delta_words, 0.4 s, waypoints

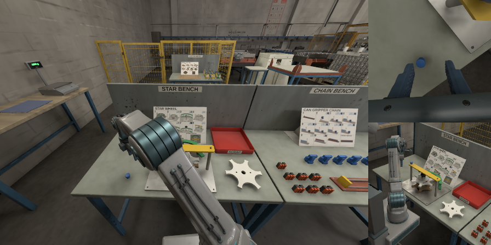R -281 531 463, -1 100 1, 77 1 -63, 46. Base. Camera 688, 0 56 83, 100 0 0

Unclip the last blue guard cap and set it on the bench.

R right 99 up 107 away 38 cw 18 B500500500
